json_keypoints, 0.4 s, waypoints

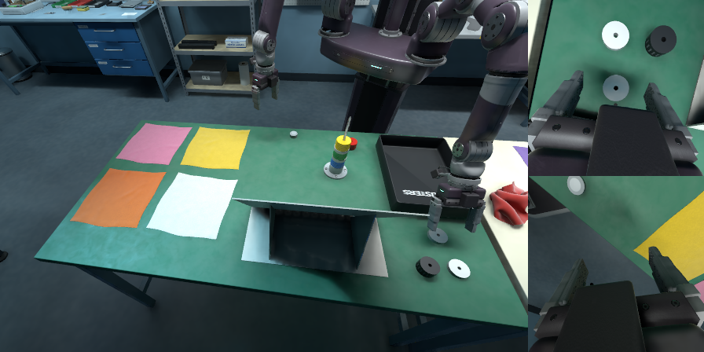R 443 -218 963, 1 0 -100, 100 1 1, 94. L 443 535 871, 39 35 -85, 67 -75 -1, 94. Base. Camera 1045 413 1503, -44 -49 -76, -71 70 -4
{"right": {"points": [441.8, -217.8, 1083.2, 386.5, -218.3, 962.4, 500.5, -217.1, 964.0]}, "left": {"points": [396.9, 492.3, 972.7, 481.4, 492.2, 870.1, 405.5, 577.3, 871.0]}, "base": [0.0, 0.0, 0.000]}

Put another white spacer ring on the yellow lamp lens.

{"right": {"points": [441.8, -217.8, 1083.2, 386.5, -218.2, 962.5, 500.4, -217.0, 964.0]}, "left": {"points": [406.1, 494.4, 918.7, 491.3, 494.4, 816.8, 415.4, 579.5, 817.1]}}
